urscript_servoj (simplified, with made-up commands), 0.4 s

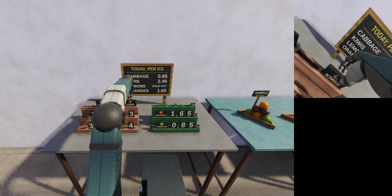R joints 90 31 66 40 -1, 73 -698 202, -1 -11 -99, 1 -99 11, 20, tips 15 30 125, 24 65 125, 6 64 126. Torso joints 491. Base. Head -90 28. Camera -60 81 630, 0 -88 -47, -100 0 0
servoj([1.5730, 0.5416, 1.1557, 0.6911, -0.0171])
rq_move(203)
set_thumb([0.015, 0.030, 0.125])
set_index([0.024, 0.065, 0.125])
set_middle([0.006, 0.064, 0.126])
set_torso([0.491])
set_base([0.000, 0.000, 0.0000])
set_head([-1.5715, 0.4902])

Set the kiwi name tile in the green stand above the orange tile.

servoj([1.5732, 0.5455, 1.1933, 0.6492, -0.0167])
rq_move(255)
set_thumb([0.015, 0.038, 0.124])
set_index([0.024, 0.057, 0.125])
set_middle([0.006, 0.055, 0.125])
set_base([0.000, 0.000, -0.0001])
